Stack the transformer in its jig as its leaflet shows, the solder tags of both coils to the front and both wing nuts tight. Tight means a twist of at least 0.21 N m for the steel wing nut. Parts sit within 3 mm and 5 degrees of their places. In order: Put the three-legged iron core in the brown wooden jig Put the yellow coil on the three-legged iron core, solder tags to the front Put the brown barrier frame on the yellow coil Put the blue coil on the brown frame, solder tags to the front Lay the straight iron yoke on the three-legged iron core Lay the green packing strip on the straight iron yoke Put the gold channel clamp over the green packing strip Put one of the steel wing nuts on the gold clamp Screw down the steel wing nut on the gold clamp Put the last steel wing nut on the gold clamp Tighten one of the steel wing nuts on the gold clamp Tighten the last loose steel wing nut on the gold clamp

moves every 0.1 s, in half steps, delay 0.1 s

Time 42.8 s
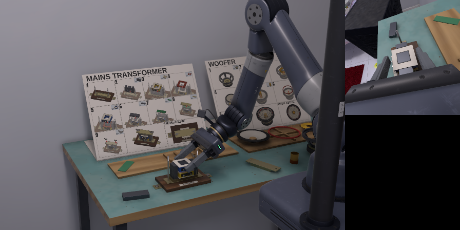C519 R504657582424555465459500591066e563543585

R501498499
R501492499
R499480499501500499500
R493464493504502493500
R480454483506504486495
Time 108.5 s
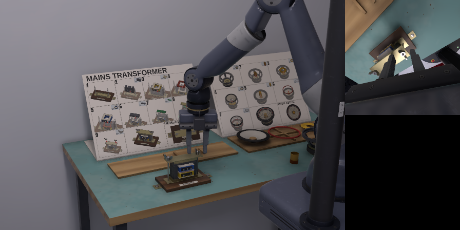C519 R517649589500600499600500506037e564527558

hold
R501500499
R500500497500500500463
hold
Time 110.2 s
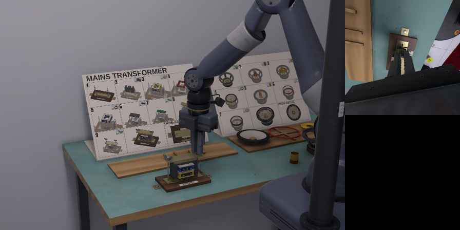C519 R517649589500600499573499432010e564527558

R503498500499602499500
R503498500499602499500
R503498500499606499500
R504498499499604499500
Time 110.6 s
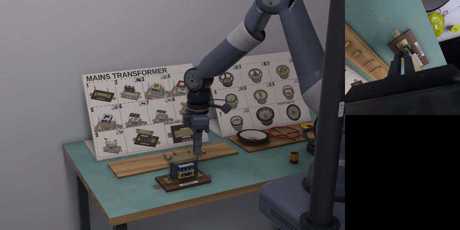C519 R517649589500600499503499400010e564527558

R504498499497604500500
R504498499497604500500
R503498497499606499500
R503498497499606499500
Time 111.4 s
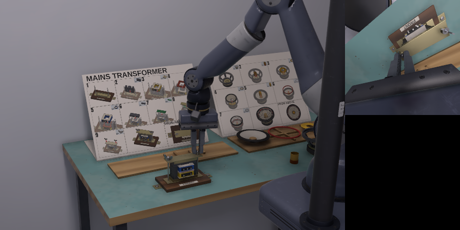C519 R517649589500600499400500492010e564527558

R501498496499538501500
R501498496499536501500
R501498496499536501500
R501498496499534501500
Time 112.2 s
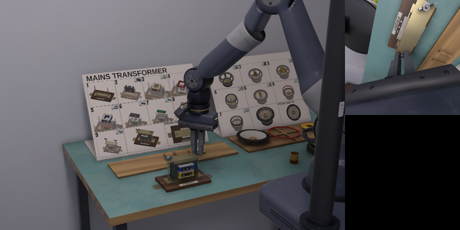C519 R517649589501600499411501546010e564527558

R500498497499534501500
R500498497499534501500
R500498497499536501500
R500498497499536501500
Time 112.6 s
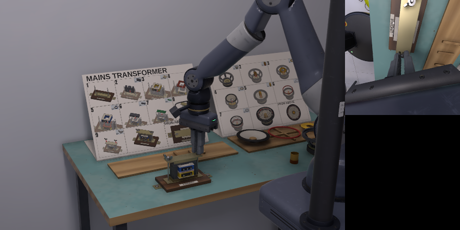C519 R517649589501600499426501567010e564527558

R500498497499536501500
R500498497499536501500
R500498497499536501500
R500498497499536501500
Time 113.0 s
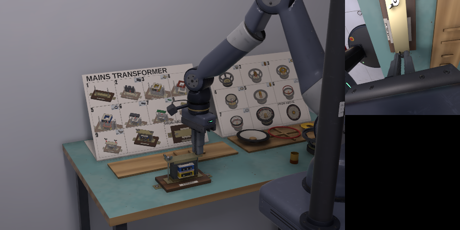C519 R518649589500600499446501584010e564527558

R500498497499536501500
R500498497500536500500
R500498497500536500500
R500498497499536501500
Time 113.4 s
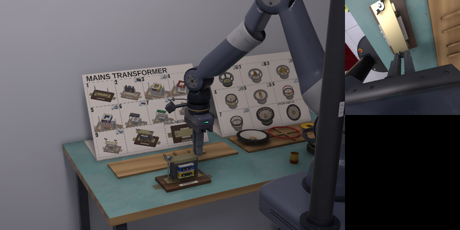C519 R518649589501600499469501595010e564527558

R500498497499536501500
R500498497499538501500
R501498499500494500500
hold
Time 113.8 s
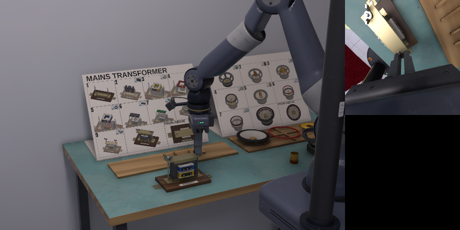C519 R518649589500600499492501600010e564527558

hold
hold
hold
R501498499500498500516
hold
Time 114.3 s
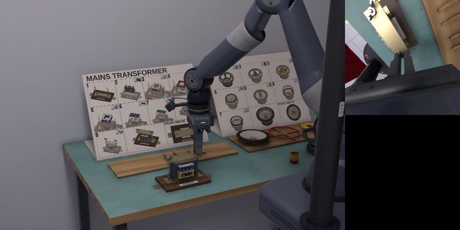C519 R518649589501600499483501599010e564527558

hold
hold
hold
R501494501
R501486501499494501500
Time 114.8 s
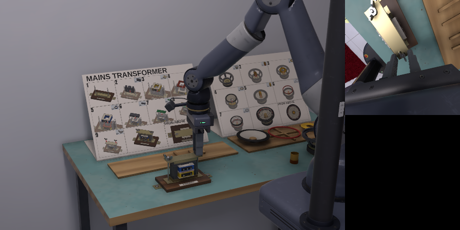C519 R517649589501600499482501598026e564527558

R501478499500478500500
R501472499500458500500
R499468499501434501500
R499470499501414501506
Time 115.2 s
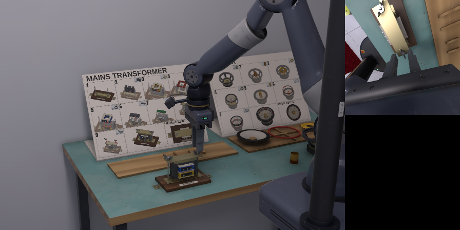C519 R517645589501600499466501594026e566526557

R496474496501402499500
R493476496501396499500
R489478494500394500500
R487480493500396500500
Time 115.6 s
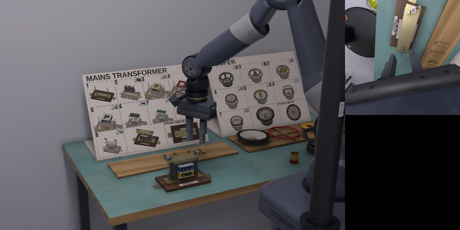C519 R516639588501600500413501548032e569524554

R484482493500396500500
R483484492500396500505
R483488492500394500500
R482490490501394501500
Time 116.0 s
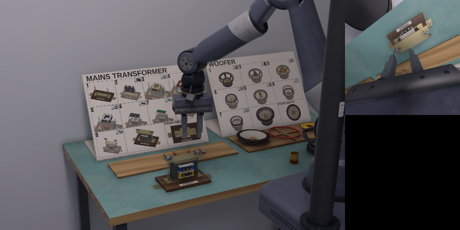C519 R512636586501600500404501473036e569524553

R480492489501394501500
R480494489500394500500
R480496489501396499500
R480500489501396499500
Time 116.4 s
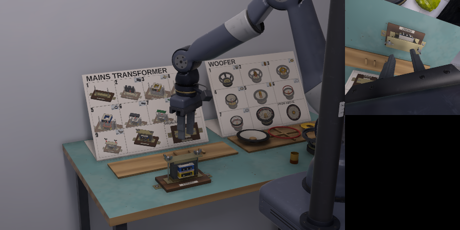C519 R507634584500600500454500411037e567524552

R479502490500394500500
R479502490500394500500
R480504489500394500500
R482508490501396501500
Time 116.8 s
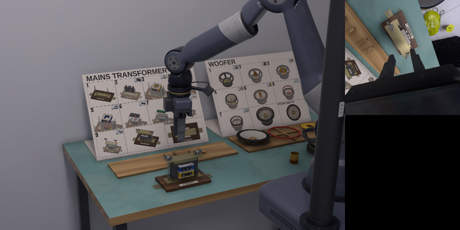C519 R502634582500600500531500405037e564526552

R483510492503394500500
R484512493503394500500
R486516492500396500500
R487518493500396500500
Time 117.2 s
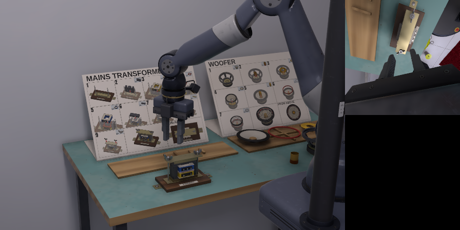C519 R498637580500600500590500455037e560527552

R491518494503394500500
R493520496503394500500
R496520496500408500500
R499518499500422500500
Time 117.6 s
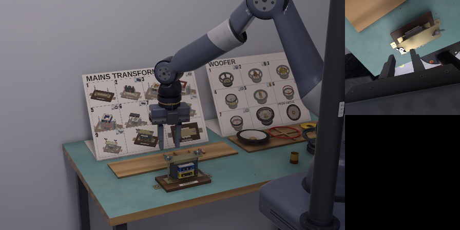C519 R496641579500600501594500533037e556530552

R500512500500442500500
R501506499501464501500
R501502499501484501500
R503498500500496500500
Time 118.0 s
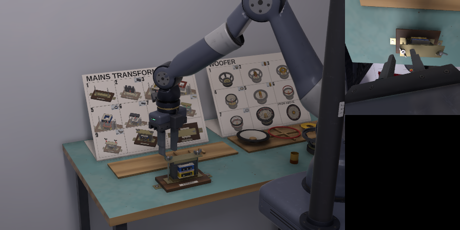C519 R495644579500600500570500571037e555531553

R501498501
hold
R503502500
R501516501
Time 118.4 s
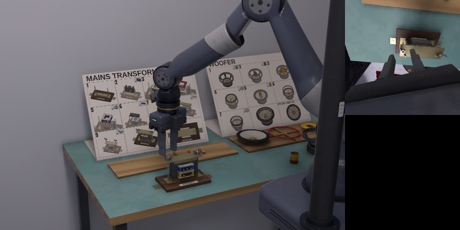C519 R495644579500600500569500572037e555531553

R503530503
R503522503
hold
R503498500
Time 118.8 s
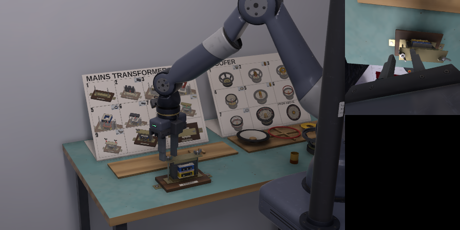C519 R495649579500600500569500572037e552533554

R503500500500500500463
hold
hold
hold
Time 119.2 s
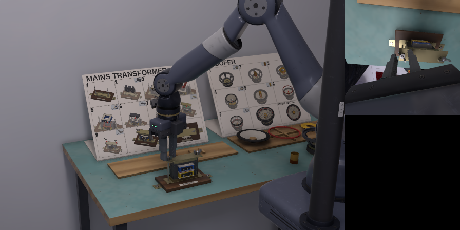C519 R495649579500600500569500572022e552533554

hold
hold
hold
R503498500
R503498500500508500500
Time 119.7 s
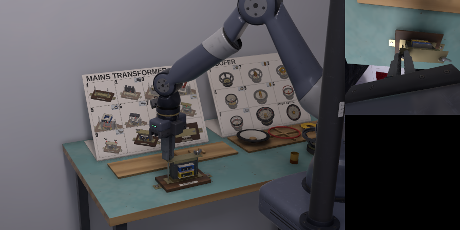C519 R495649579500600500569500572010e552533554

R503498500500544500500
R503498500499584501500
R503498500499602501500
R503498500499606501500
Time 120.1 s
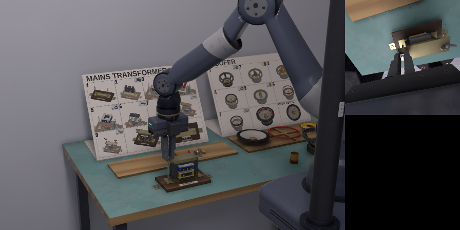C519 R495649579500600500593500537010e552533554

R503498500499608501500
R501498501499608501500
R501498501499608501500
R501498501499606501500
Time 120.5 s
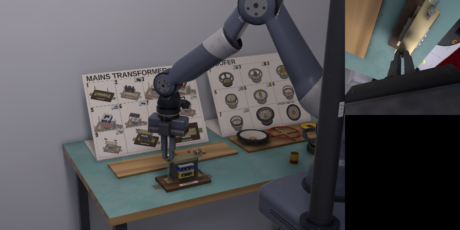C519 R495649579500600500591500458010e552533554

R500498500499608501500
R500498500499608501500
R500498500499608501500
R501498501499610501500
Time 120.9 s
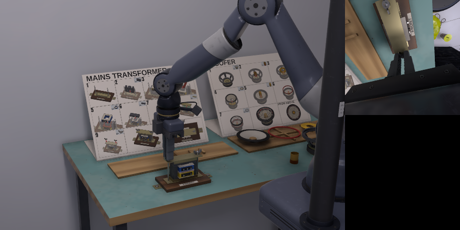C519 R495649579500600500533500406010e552533554

R501498501500608503500
R501498501500602503500
R501498501499578501500
R501496501499552501500
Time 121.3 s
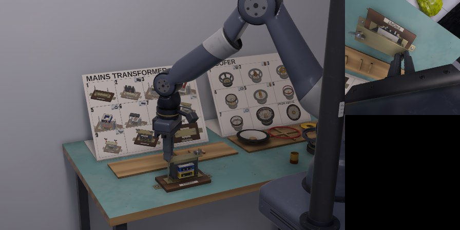C519 R495649579500600500458500409010e552533554

R501496501500540503500
R501496501501536501500
R501496501500536500500
R501496501500536500500
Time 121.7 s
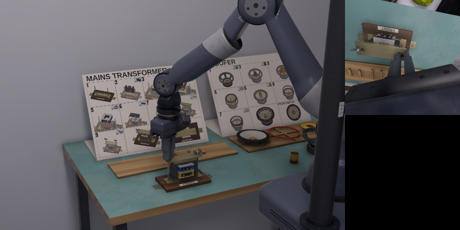C519 R495649579500600500433500425010e552533554

R501496501500536500500
R501496501500536500500
R501496501501536501500
R501496501500536503500
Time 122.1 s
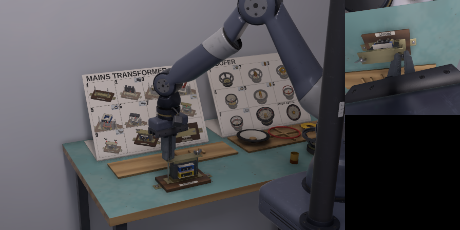C519 R495649579500600500416500446010e552533554

R501496501499536501500
R501496501500538500500
R501496501500538500500
R501496501500536500500
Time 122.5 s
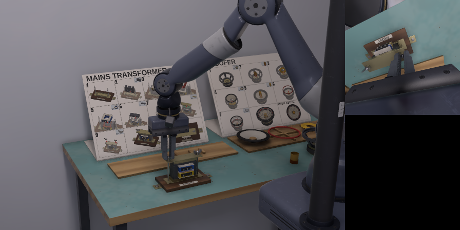C519 R495649579500600500404500471010e552533554

R501496501500536500500
R501496501500536500500
R501496501501536501500
R501496501501536501500
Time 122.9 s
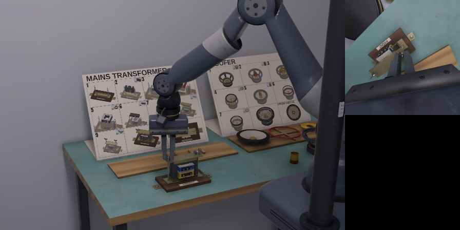C519 R495649579500600500400500496010e552533554

R501496501499538501500
R501496501499538501500
R501496501500538500500
R501496501501538501500
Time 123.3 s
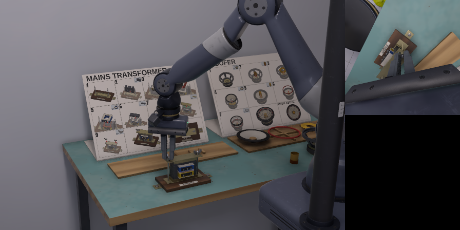C519 R495649579500600500403500523010e552533554

R501496501501536501500
R501496501500536500500
R501496501500536500500
R501496501500538500500
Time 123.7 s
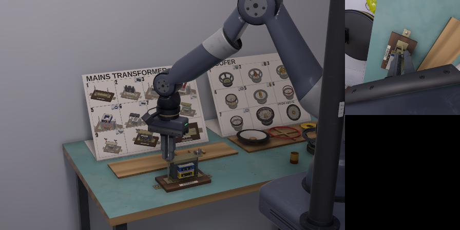C519 R495649579500600500412500548010e552533554

R501496501499538501500
R503498500500488500500
hold
hold
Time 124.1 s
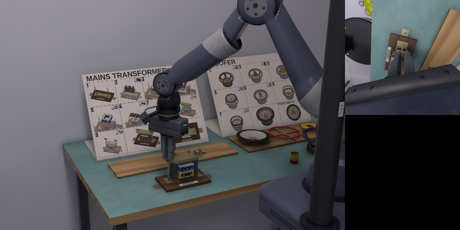C519 R495649579500600500415500553010e552533554

hold
hold
R501498499500498500516
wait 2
R503500500
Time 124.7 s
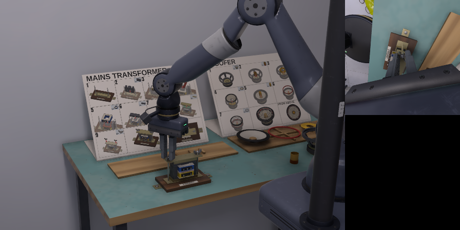C519 R495649579500600500415500552021e552533554

R503496500
R503490500
R504478499501500501507
R508464497
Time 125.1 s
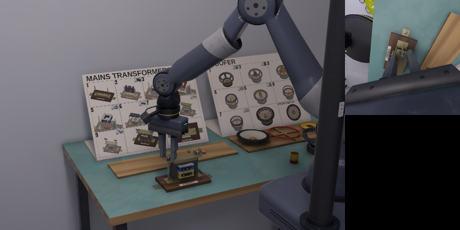C519 R495648579500600500415500552026e552533554

R518452493500500500513
R531444488
R542438483500500500507
R552436478
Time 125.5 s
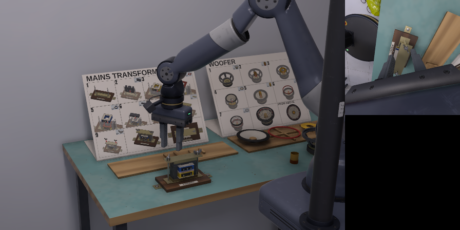C519 R499639577500600501415500552040e560527551

R556438477500500500506
R551446480
R542458483499500499507
R528472488
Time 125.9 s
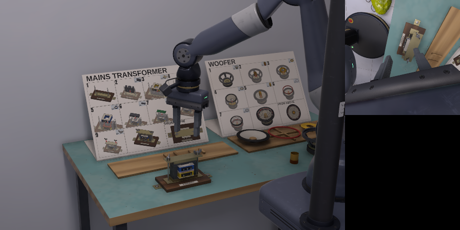C519 R510626573499600501415499552053e574520544

R517484494
hold
R503498500
hold
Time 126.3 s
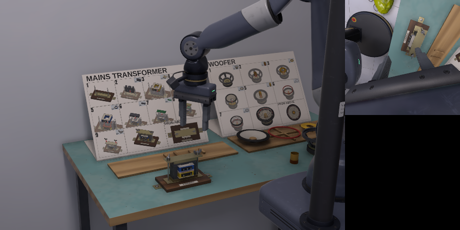C519 R513622571500600500415500552060e579518542

hold
hold
hold
hold
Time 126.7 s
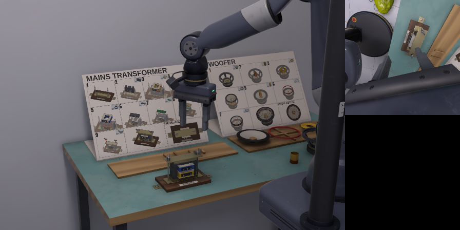C519 R513622571500600500415500552060e579518542

hold
hold
